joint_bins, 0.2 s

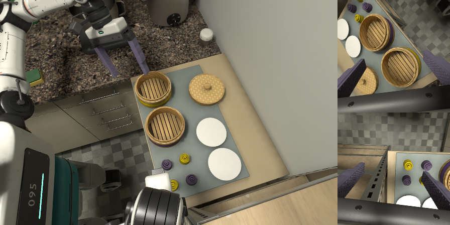R joints 119 24 -94 92 -63 97 -112, 433 -81 199, 0 0 -100, 0 100 0, 128. L joints 26 98 -3 109 124 -87 84, 381 358 201, 23 -44 -87, -82 39 -42, 128. Torso joints 361. Camera 459 -70 754, 4 41 -91, 98 -18 -3

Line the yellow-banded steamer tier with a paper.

127 129 127 130 127 126 129 255 131 106 125 139 123 134 160 255 131
